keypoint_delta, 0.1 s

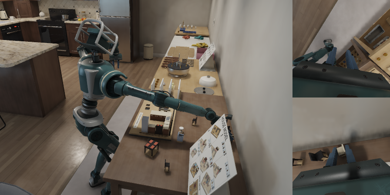R 527 807 1065, 70 70 -10, -15 1 -99, 25. L -269 667 1907, -1 100 1, 96 1 27, 30. Base. Camera 855, 1 46 89, 100 -1 0

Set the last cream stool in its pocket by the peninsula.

R500500500499500494501500506 L500500500 B500500500
